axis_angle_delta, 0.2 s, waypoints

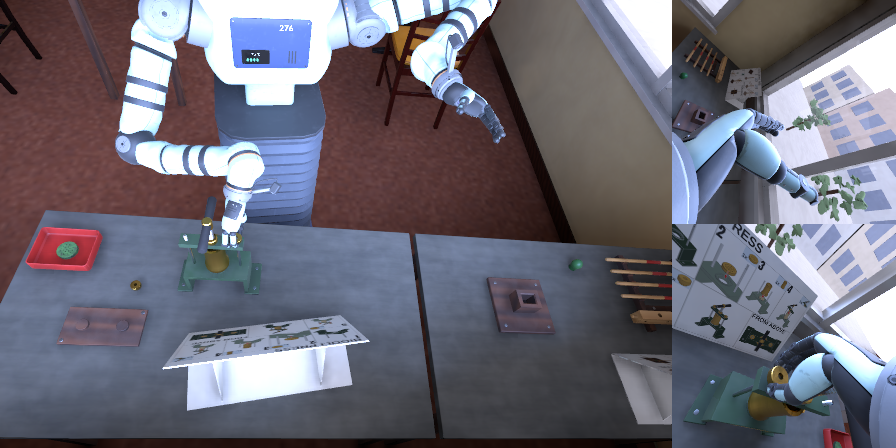R 441 -120 238, 1 0 -100, 87 -48 1, 20, tips 12 23 104, 20 54 105, 5 55 105. L 456 362 617, 94 -28 17, -33 -88 35, 81, tips 13 10 103, 18 -89 104, 3 -89 105. Base. Camera 954 -74 1094, -52 21 -83, 18 98 13

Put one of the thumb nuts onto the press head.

right position: 0.1 -0.1 0.0; rotation: -0.25 0.16 0.96 0.6; gripper: 2.1; thumb: 0.0 -0.1 0.0; index: 0.0 0.1 0.0; middle: 0.0 0.1 0.0
left position: 0.0 0.0 0.0
base: 0.0 0.0 0.0
